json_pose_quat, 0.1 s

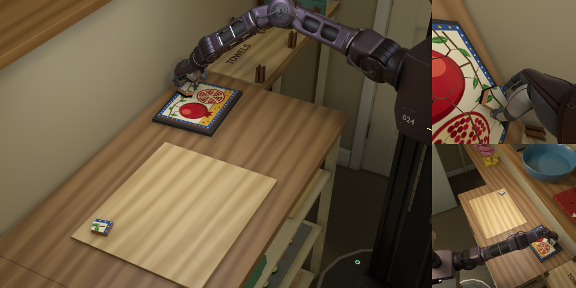R 229 -761 48, -27 -13 -95, 48 -88 -1, 29, tips 13 10 105, 13 66 105, 6 37 53, -8 36 47, -18 35 42. Base. Camera 1424 529 1138, -57 -55 -60, -70 72 1
{"arm": {"position": [0.229, -0.761, 0.048], "rotation": [0.031, 0.958, 0.245, -0.147], "gripper": 0.029, "thumb": [0.013, 0.010, 0.105], "index": [0.013, 0.066, 0.105], "middle": [0.006, 0.037, 0.053], "ring": [-0.008, 0.036, 0.047], "little": [-0.018, 0.035, 0.042]}, "base": [0.000, 0.000, 0.000]}

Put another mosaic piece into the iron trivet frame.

{"arm": {"position": [0.229, -0.769, 0.047], "rotation": [0.037, 0.954, 0.262, -0.144], "gripper": 0.014, "thumb": [0.013, 0.024, 0.102], "index": [0.014, 0.053, 0.103]}}
